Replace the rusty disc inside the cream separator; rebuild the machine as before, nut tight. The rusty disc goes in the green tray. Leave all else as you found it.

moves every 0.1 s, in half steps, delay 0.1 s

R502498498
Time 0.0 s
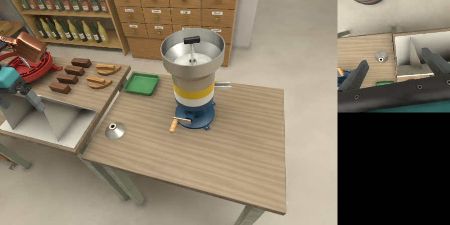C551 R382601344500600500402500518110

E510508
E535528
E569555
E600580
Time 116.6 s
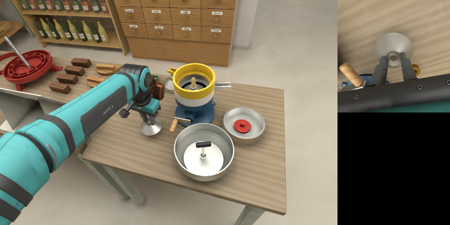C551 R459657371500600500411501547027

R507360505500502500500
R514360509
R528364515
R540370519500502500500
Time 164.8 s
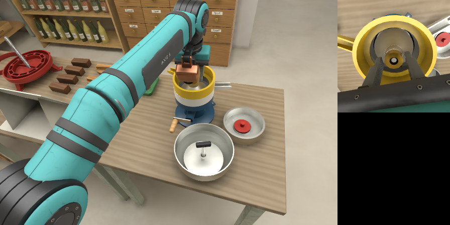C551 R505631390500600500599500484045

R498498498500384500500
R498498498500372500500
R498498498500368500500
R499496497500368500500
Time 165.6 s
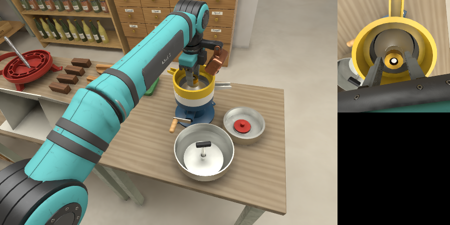C551 R505632390500600500529500596045

R498498498500366500500
R498498498500366500500
R498498498500366500500
R498496499501368498500
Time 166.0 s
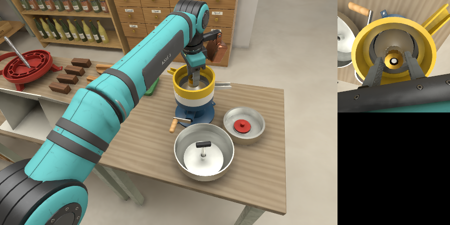C551 R505632390500600500453500588045

R498496499501368498500
R497496500500368500500
R498496497500368500500
R497498499500368500500
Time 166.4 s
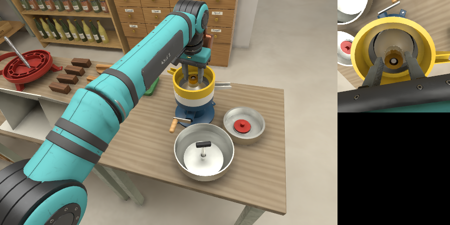C551 R505631390500600500405500531045

R498498498500366500500
R498496498500366500500
R498496498500366500500
R499496497500368500500
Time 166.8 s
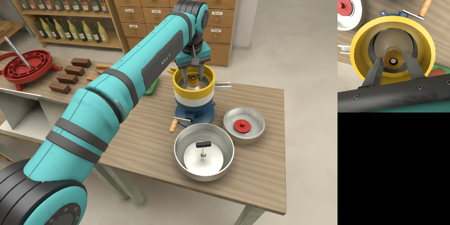C551 R505632390500600500411500455045

R498496499500368500500
R499498499500368500500
R497498500500368500500
R497498499500368500500
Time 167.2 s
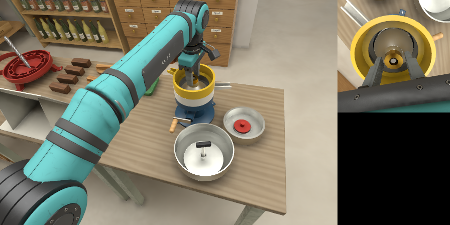C551 R505632390500600500468500405045

R498496499500374498500
R498496498500390498500
R498496498500416500500
R496496499500450500500
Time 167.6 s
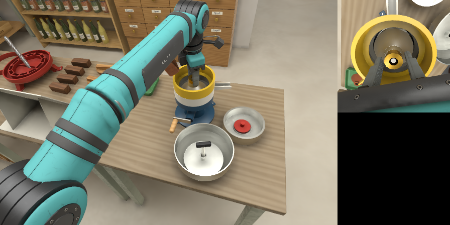C551 R505631390500600501542501409045

R498498499
hold
hold
hold
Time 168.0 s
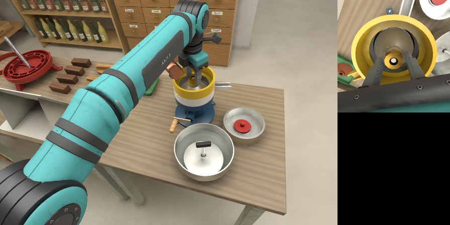C551 R505632390500600501551500414045

R497496498500500500460
R497496498500500500460
R497496498500500500466
hold
R498496499500510500500
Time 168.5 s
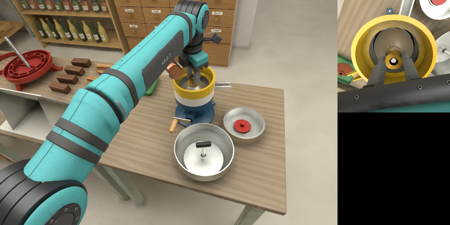C551 R505632390500600500550500414033

R498496499500532500500
R499496497500560500500
R499498497500590500500
R497498497500610500500
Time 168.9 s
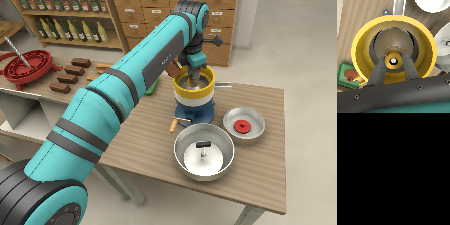C551 R505632390500600500524500403033

R496496499500622500500
R498496498500626500500
R498498498500628500500
R498498499500628500500
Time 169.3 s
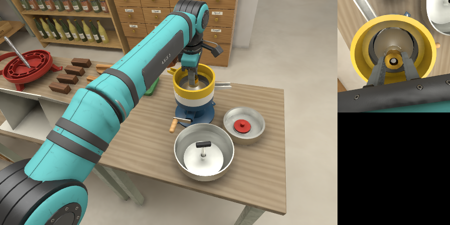C551 R505632390500600500454500411033

R497498499500628500500
R498498497500624500500
R497498497501616498500
R498498496501604498500
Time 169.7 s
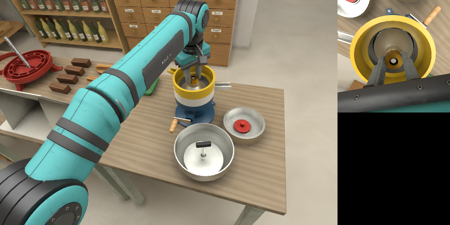C551 R505632390500600500406500465033

R498498499500590500500
R498498498500580500500
R498498498502574500500
R498498498502570500500
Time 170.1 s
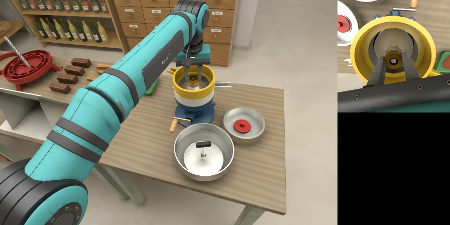C551 R505632390500600500401500514033

R498498498500570500500
R498498499500570500500
R497498499500570500500
R496498497500570500500
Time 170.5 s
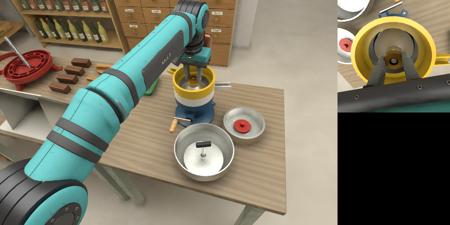C551 R505632390500600500415500553033

R496498498500570500500
R496498498500570500500
R499498499500570500500
R498498499500568500500
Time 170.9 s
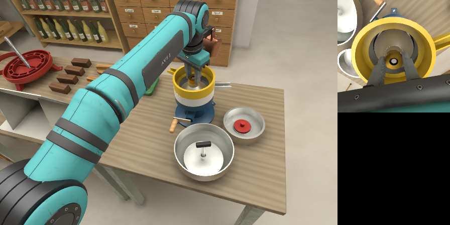C551 R505632390500600500443500582033

R498498499500568500500
R496498498500570500500
R496498498500570500500
R496500499500570500500
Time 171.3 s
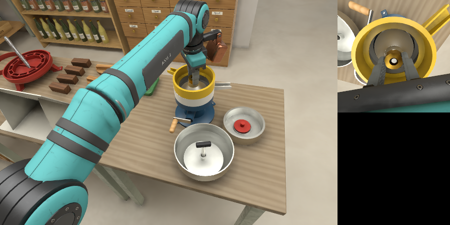C551 R505632390500600500480500598033

R498500498502570500500
R498500498502570500500
R498500498500570500500
R498500498500570500500
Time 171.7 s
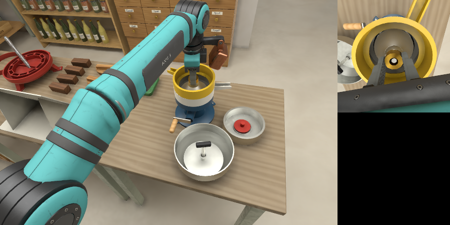C551 R505632390500600500526500597033

R498500498500570500500
R497500499500570500500
R497500499500570500500
R497500499500570500500
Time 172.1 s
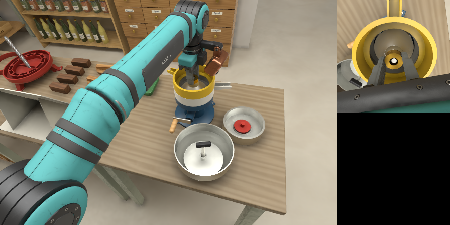C551 R505632390500600500559500581033

R499500498500570500500
R497500497500570500500
R499500499500570500500
R497500498500568500500
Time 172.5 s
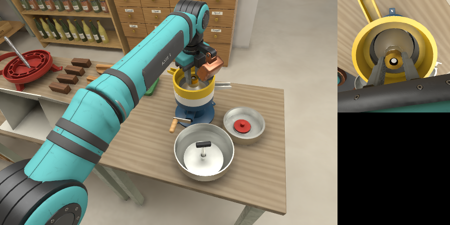C551 R505632390500600500586500551033

R498500499500568500500
R498500499500570500500
R499500497500570500500
R499500498500570500500
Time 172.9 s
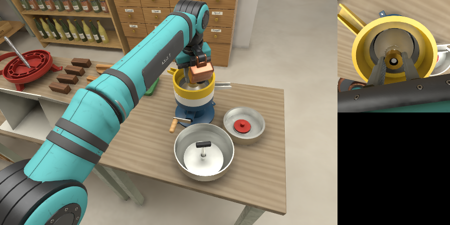C551 R505632390500600500599500513033

R498500498500570500500
R498500498500562500500
R498500498500540500500
hold
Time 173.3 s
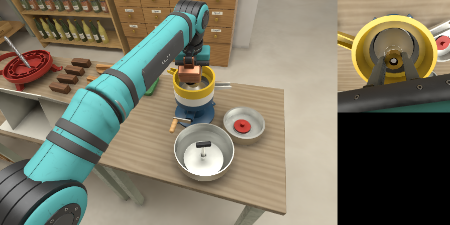C551 R505632390500600500597500476033

R498500499500506500500
hold
hold
R498496499
hold
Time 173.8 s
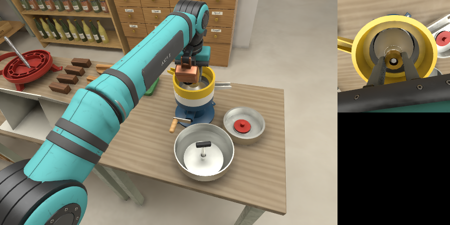C551 R505632390500600500597500474033

hold
hold
R498496499500500500512
hold
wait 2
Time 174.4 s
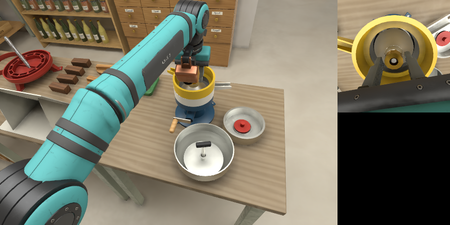C551 R505632390500600500597500474045

hold
R498498499500484500500
R498500499500460500500
R497500497500428500500
R497500496500400500500
R498498498500380498500
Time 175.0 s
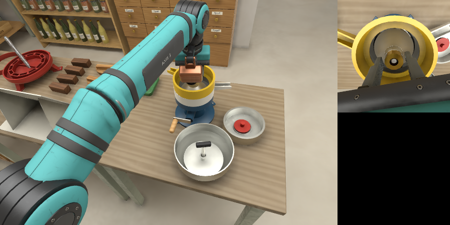C551 R505632390500600500600500500045

R498498498500372498500
R498496499501370498500
R498496499500370500500
R498496499500370500500
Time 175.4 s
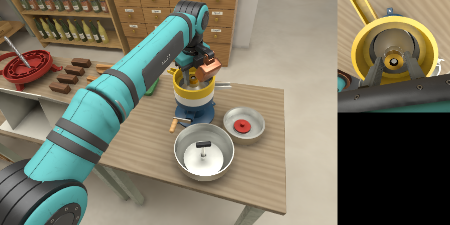C551 R505632390500600500574500567045

R497498497500370500500
R496498498500368500500
R497496499500368500500
R498496498500380500500
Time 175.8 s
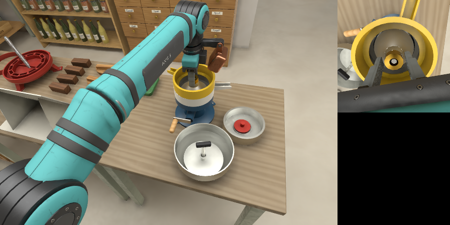C551 R505632390500600500506500600045

R498496498500398500500
R498498498502428498500
hold
hold
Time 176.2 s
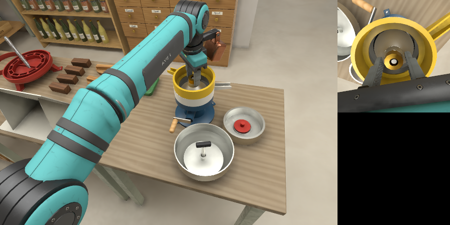C551 R505632390500600500451500587045

R498496499500496500500
hold
hold
R497496498500500500460
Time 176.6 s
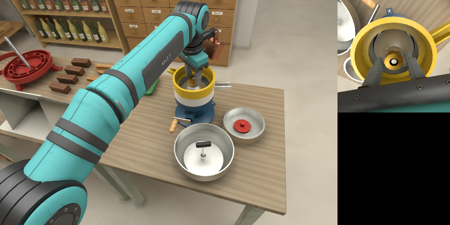C551 R505632390500600500449500586045

R497496498500502500460
R497496498500500500461
hold
R498496499500504500500
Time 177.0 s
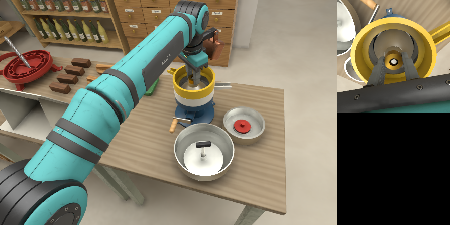C551 R505632390500600500449500586033

R498498499500524500500
R498498499500546500500
R497498496500560500500
R497498497500566500500
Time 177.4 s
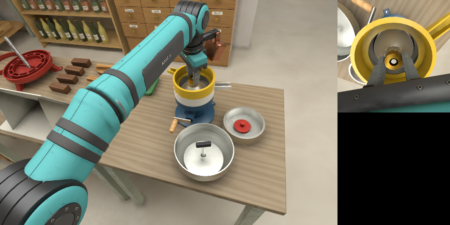C551 R505632390500600500468500595033

R499498497500566500500
R499498498500566500500
R498498498500566500500
R496498498500568500500
